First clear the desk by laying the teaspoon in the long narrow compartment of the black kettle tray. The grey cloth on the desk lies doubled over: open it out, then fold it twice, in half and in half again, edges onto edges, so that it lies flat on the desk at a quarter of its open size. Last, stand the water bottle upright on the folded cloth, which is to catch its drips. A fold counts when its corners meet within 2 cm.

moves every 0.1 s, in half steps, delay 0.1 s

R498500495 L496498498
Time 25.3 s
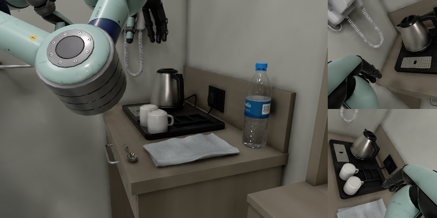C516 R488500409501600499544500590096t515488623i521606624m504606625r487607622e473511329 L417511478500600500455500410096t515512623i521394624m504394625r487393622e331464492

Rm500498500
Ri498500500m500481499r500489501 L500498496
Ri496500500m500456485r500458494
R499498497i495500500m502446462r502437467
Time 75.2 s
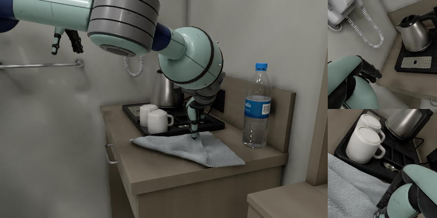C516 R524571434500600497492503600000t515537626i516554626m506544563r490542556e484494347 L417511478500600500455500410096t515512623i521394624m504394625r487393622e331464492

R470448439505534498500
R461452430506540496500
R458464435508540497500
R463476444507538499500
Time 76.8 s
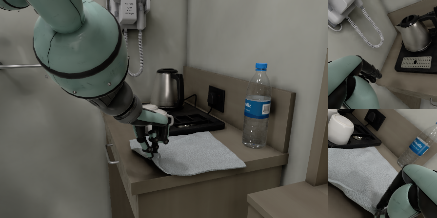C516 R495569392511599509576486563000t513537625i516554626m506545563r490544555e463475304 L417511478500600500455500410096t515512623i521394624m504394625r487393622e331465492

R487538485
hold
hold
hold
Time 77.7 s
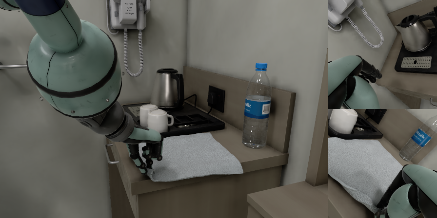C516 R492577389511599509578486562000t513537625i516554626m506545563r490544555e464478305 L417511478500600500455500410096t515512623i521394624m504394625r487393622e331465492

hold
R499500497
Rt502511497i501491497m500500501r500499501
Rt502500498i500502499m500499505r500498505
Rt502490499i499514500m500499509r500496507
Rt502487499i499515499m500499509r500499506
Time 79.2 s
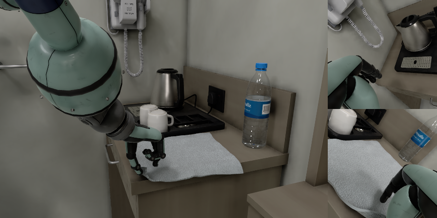C516 R492575389511599509577486562018t515523624i516570625m506543574r490540566e464478305 L417511478500600500455500410096t515512623i521394624m504394625r487393622e331465492

R496448513500502500500e506492505
R494454535497510501500e529510532
R491462565496520505500
R483474585495526506500
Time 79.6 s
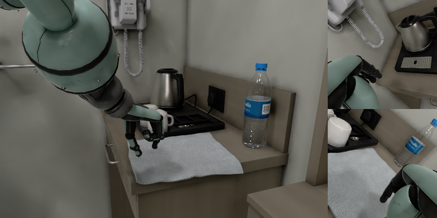C516 R491564395511599507581487558018t515523624i516570625m506543574r490540566e462475303 L417511478500600500455500410096t515512623i521394624m504394625r487393622e331464492

R480480592495528506500
R475488588497526505500
R472496582499524502500
R469504578500522500500
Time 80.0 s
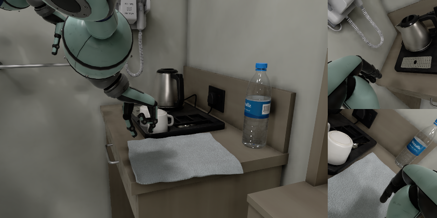C516 R487561414506600503591493541018t515524624i516570625m506543574r490540566e476482322 L417511479500600500455500410096t515512623i521394624m504394625r487393622e331464492

R467510577498522499500
R475508557498516499500
R485504526
R496500503501502498500
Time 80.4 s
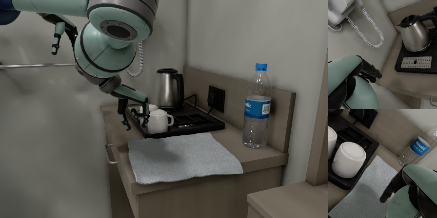C516 R481563429507600501596493529018t515524624i516570625m506543574r490540566e485488346 L417511479500600500455500410096t515512623i521394624m504394625r487393622e331464492

hold
hold
R496512503
R490532515500502500500
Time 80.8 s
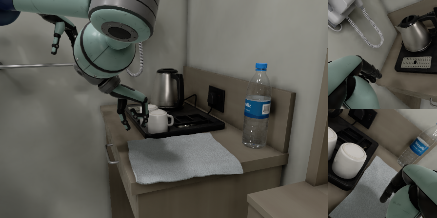C516 R481563429507600502596492528018t515524624i516570625m506543574r490540566e485488347 L417511478500600500455500410096t515512623i521394624m504394625r487393622e331464492

R484544523502504501500
R483548525503506499500e503526577
R485544522
R488538516501504498500
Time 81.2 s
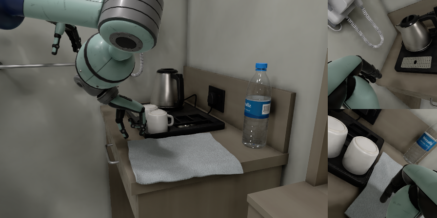C516 R478573434508600502596492525018t515524624i516570625m506543574r490540566e486492356 L417511478500600500456500410096t515512623i521394624m504394625r487393622e331464492

R491532509
R495526502
R498516499
R499506497
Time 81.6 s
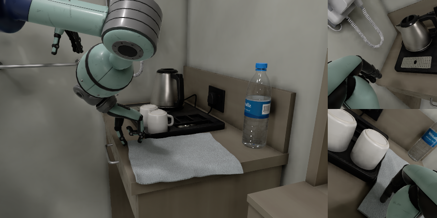C516 R477579436508600502597492524018t515524624i516570625m506543574r490540566e485496363 L417511478500600500455500410096t515512623i521394624m504394625r487393622e331464492

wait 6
Rt500503500i500499500
Rt500505500i500496500
R499500497t500505500
Rt500505500i500496500
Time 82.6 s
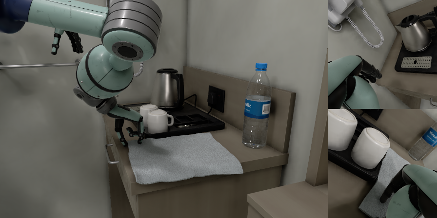C516 R477579436508600502597492524015t515526624i516569625m506543574r490540566e485497363 L417511478500600500455500410096t515512623i521394624m504394625r487393622e331464492

Rt500504500i500496500
Rt500504500i500496500
Rt500504500i500495500
Rt500504500i500495500
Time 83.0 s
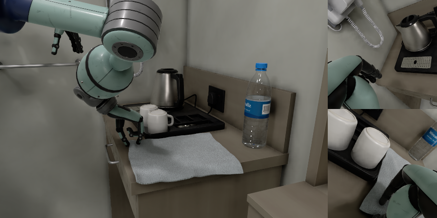C516 R477580436508600502597492524007t515531624i516564625m506543574r490540566e485497363 L417511478500600500455500410096t515512623i521394624m504394625r487393622e331464492

Rt499504500i500495500
Rt499504500i500494500
Rt500505500i501494500
Rt500505500i501493500
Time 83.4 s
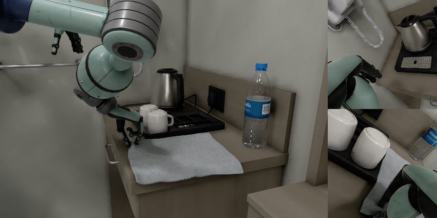C516 R477580436508600502597492524000t515536625i516559626m506543574r490540566e485497363 L417511478500600500455500410096t515512623i521394624m504394625r487393622e331464492

Rt500506500i501493499
R497498496t500508499i501492498
R499492497i501495499
R503480499t501509497i502490497r500500499
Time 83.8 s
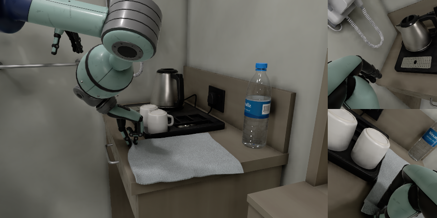C516 R477579436508600503597492524000t515538626i516556627m506543574r490540566e485497363 L417511478500600500455500410096t515512623i521394624m504394625r487393622e331464492

R507466499t501513495i502485495m500500497r500500497
R511460501
R509472500m500500497r500500497
Rm500500497r500500497
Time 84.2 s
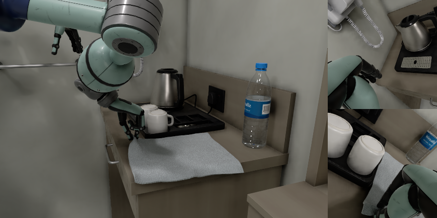C516 R478573437508600503597492524000t515538625i516555627m506543571r490540564e486494361 L417511478500600500455500410096t515512623i521394624m504394625r487393622e331464492

R499498497m500500497r500500497
Rm500500497r500500497
Rm500500497r500501497
Rm500500497r500501497
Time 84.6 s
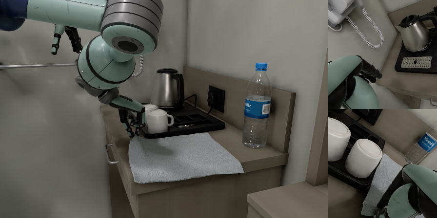C516 R479572437508600502597492524000t515538625i516555626m506543568r490540560e486494360 L417511478500600500455500410096t515512623i521394624m504394625r487393622e331464492

R506490501m500500497
R528462507499500502500m500501498r500501498
R551436514m500501498
R566436519499500502500t501514496r500502499
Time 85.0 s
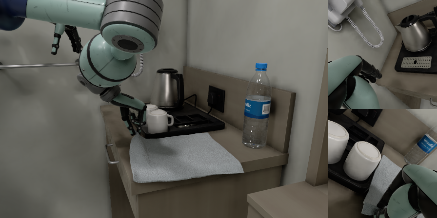C516 R481569437508600502597492524000t515538625i516555626m506544564r490541557e486492359 L417511478500600500455500410096t515512623i521394624m504394625r487393622e331464492

R577448524499500502500m500501499
R584462525500498504500e502482514
R587476527500498504500
R591488528
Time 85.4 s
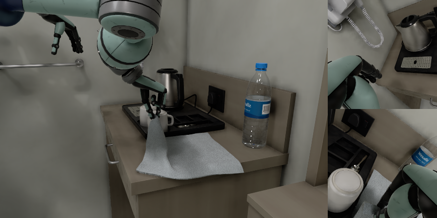C516 R497558442505600502597495524000t515538626i516555627m506545563r490543556e486487355 L417511478500600500455500410096t515512623i521394624m504394625r487393622e331464492

R591500528499500502500
R589510527498500504500
R586524524
R580538523499498502500
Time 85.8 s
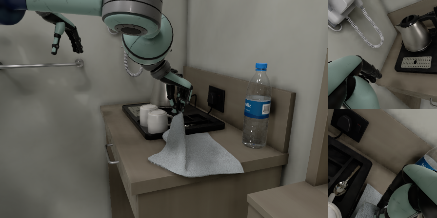C516 R517558448502600501597498525000t515538626i516555627m506545563r490543556e486486359 L417511478500600500455500410096t515512623i521394624m504394625r487393622e331464492

R570546521
R553550514e494524573
R536554508
R524550505
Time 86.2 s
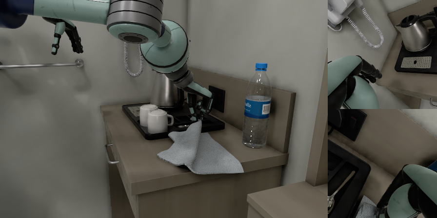C516 R532567453500600500597500525000t515538626i516555627m506545563r490543556e486490368 L417511478500600500455500410096t515512623i521394624m504394625r487393622e331464492

R515544501500500500500
R505526498
hold
hold
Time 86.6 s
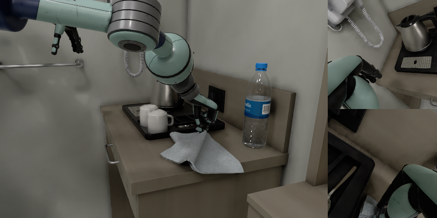C516 R536576454500600500597500525000t515538626i516555627m506545563r490543556e485494373 L417511478500600500455500410096t515512623i521394624m504394625r487393622e331464492

hold
hold
hold
Rt501509497i502491497m500500502r500499502
Rt500497498i500503499m500499505r500499505
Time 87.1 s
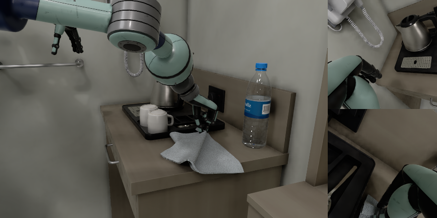C516 R536576454500600500597500525000t515538626i516555627m506545563r490543556e485494373 L417511478500600500455500410096t515512623i521394624m504394625r487393622e331464492

Rt500488499i499513499m500499506r500496507
Rt500486499i499515499m500499505r500498508
hold
Rt500495500i499504500m500500502
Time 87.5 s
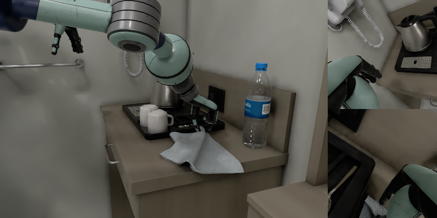C516 R536576454500600500597500525015t515526624i515568625m506544569r490540564e485494373 L417511478500600500455500410096t515512623i521394624m504394625r487393622e331464492

Rm500500502
Rm500500502
Rm500500502
R499496497m500500502
R503478499m500500502
R504456500
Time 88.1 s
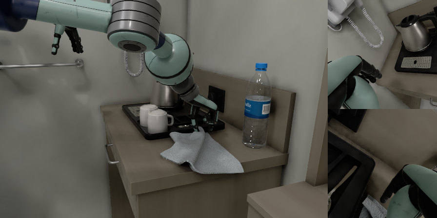C516 R536576454500600500597500525019t515523624i515570626m507543573r490540566e485494373 L417511478500600500455500410096t515512623i521394624m504394625r487393622e331464492

R502446492500494500500
R495448482502484501500
R488456465500470500500
R480466455500456500500
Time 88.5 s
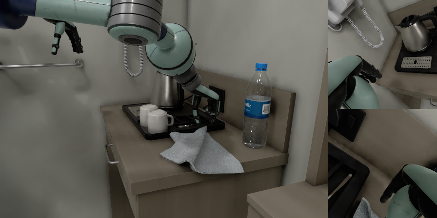C516 R537566453500600501595500531019t515523624i515570626m507543574r490540566e486490368 L417511479500600500455500410096t515512623i521394624m504394625r487393622e331464492

R474472448500450500500
R474476448499448502500
R474480452499450502500
R476486457499450502500
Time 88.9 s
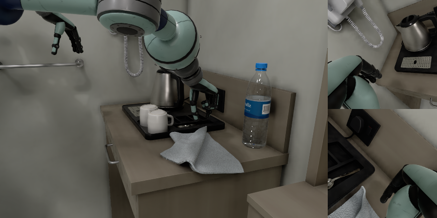C516 R532560443500600500579500561019t515523624i515570626m507543574r490540566e486486351 L417511478500600500455500410096t515512623i521394624m504394625r487393622e331464492

R479492461499448502500
R480498464499448502500
R482500464497448501500
R481502466497450501500
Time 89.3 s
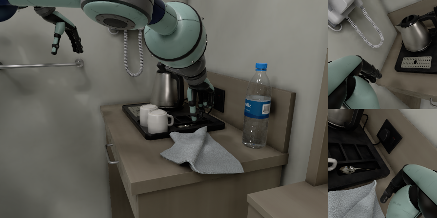C516 R527558436500600500551500586019t515523624i515570626m507543574r490540566e484484340 L417511478500600500455500410096t515512623i521394624m504394625r487393622e331464492

R480502468497448501500
R480500468498448499500
R480500468498448499500
R480500468497448501500
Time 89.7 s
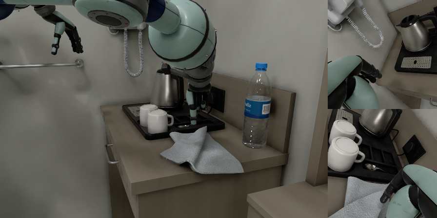C516 R524559429501600498516502599019t515523624i515570626m507543574r490540566e482484336 L417511478500600500455500410096t515512623i521394624m504394625r487393622e331464492

R482500469497448501500
R482502469497448501500
R480502468497448501500
R480500468497448501500
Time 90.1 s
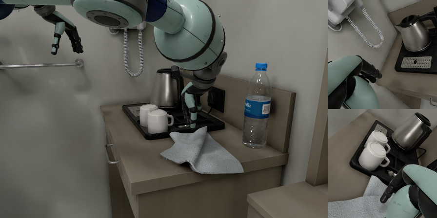C516 R520559423501600497478503598019t515523624i515570626m507543574r490540566e482484336 L417511478500600500455500410096t515512623i521394624m504394625r487393622e331464492

R482500469497448501500
R480500468497448501500
R480502468497450501500e510508538
R482500469498452499500e510506538
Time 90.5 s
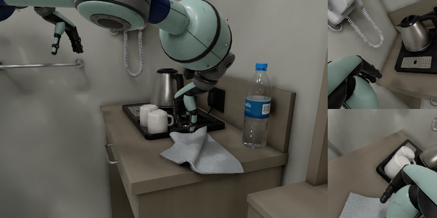C516 R516559417502600496443504582019t515523624i515570626m507543574r490540566e483485338 L417511478500600500455500410096t515512623i521394624m504394625r487393622e331464492

R490498480500466500500e510504538
Re508506535
R497498496
hold
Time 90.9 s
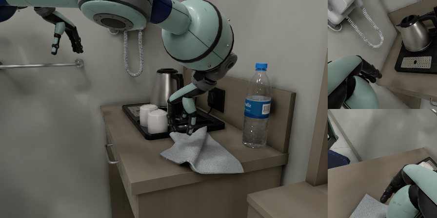C516 R514560413503600497425505566019t515523624i515570626m507543574r490540566e483485340 L417511478500600500455500410096t515512623i521394624m504394625r487393622e331464492

R496500498
R489518508
R480538519498498499500
R472552526
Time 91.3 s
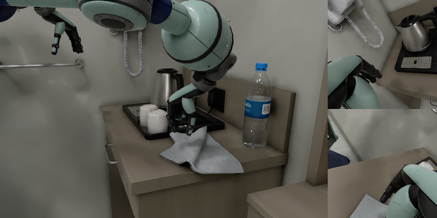C516 R513561414503600497425505566019t515523624i515570626m507543574r490540566e484485340 L417511478500600500455500410096t515512623i521394624m504394625r487393622e331464492

R471554528501498498500
R473552525
R476548522501498498500
R482540514
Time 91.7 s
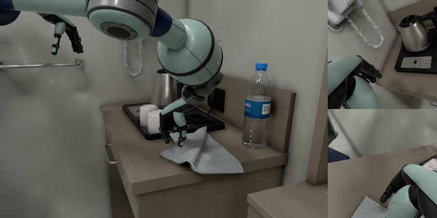C516 R508573420504600496424506565019t515523624i515570626m507543574r490540566e485488346 L417511478500600500455500410096t515512623i521394624m504394625r487393622e331464492

R491530505
R498516499
hold
hold
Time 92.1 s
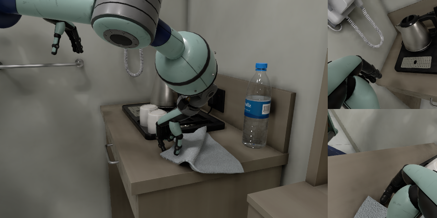C516 R506579422504600496424506565018t515523624i515569625m507543574r490540566e485491350 L417511478500600500455500410096t515512623i521394624m504394625r487393622e331464492

Rt500501500i500501500
Ri500499500
Rt500505500i500495500
R500500496t500505500i500496500
R500500496t500505500i500495500
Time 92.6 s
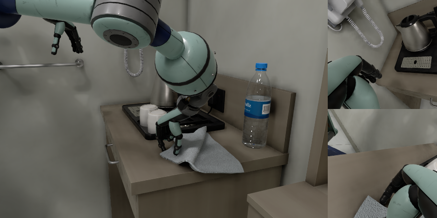C516 R506579422504600496424506565015t515526624i515568625m507543574r490540566e485491350 L417511478500600500455500410096t515512623i521394624m504394625r487393622e331464492

Rt500505500i500495500
Rt500505500i500495500
Rt500505500i501494500
Rt500506500i501493500
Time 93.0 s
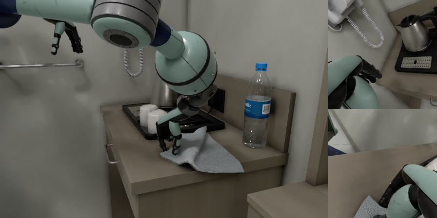C516 R506579422504600496424506565009t515530625i515564626m507543574r490540566e485491350 L417511478500600500455500410096t515512623i521394624m504394625r487393622e331464492

Rt500507499i501493499
Rt500508499i501491499
Rt500506500i501494500
Rt500505500i500495500
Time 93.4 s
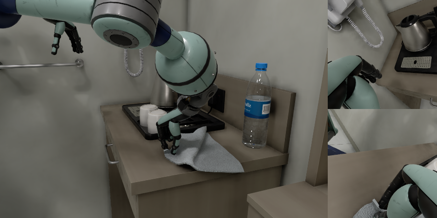C516 R506579422505600496424506565000t515535625i516556626m507544574r490540566e485491350 L417511478500600500455500410096t515512623i521394624m504394625r487393622e331464492

Rt500507500i501493499
R497500496t500503499i501492498
Rt500508498i501493498
R500494496t501513496i502490497m500500498r500500498
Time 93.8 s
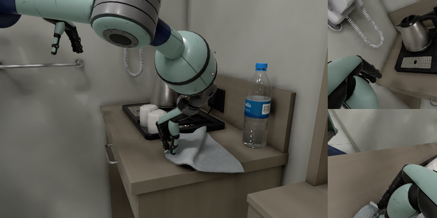C516 R506579422505600496424506565000t515535626i516553626m507544574r490540566e485491349 L417511478500600500455500410096t515512623i521394624m504394625r487393622e331464492

R500482496t501516495i502488496m500500497r500500497
R503468493m500500497r500500497
R507458490m500500497r500500497
R507466490m500500497r500500497
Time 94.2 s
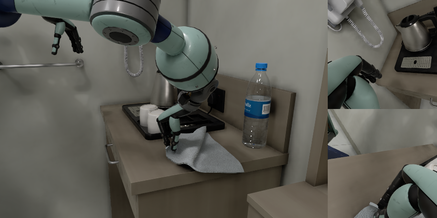C516 R506575421505600496424506565000t515536626i516553626m507544571r490540563e485490348 L417511478500600500455500410096t515512623i521394624m504394625r487393622e331464492

Rm500500497r500500497
Rm500500497r500500497
Rm500500497r500501497
Rm500500497
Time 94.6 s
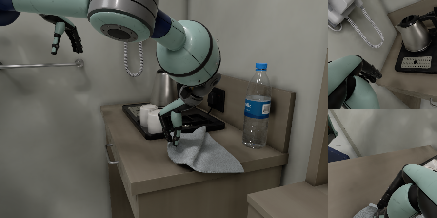C516 R507572421505600496424506565000t515536626i516553626m507544567r490540559e485488346 L417511478500600500455500410096t515512623i521394624m504394625r487393622e331464492

Rm500500497r500501498
Rm500501498r500501499
R496498498r500501499
R496498498m500501499r500501499
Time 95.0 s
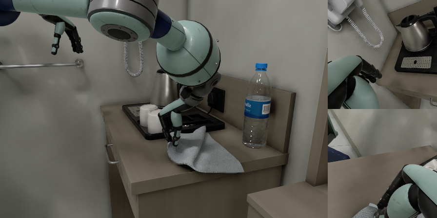C516 R507572421504600496424506565000t515536626i516553626m507544563r490542556e485488346 L417511478500600500455500410096t515512623i521394624m504394625r487393622e331464492

hold
hold
R523474489501494489500
R549454481499490479500
R564452478501486471500
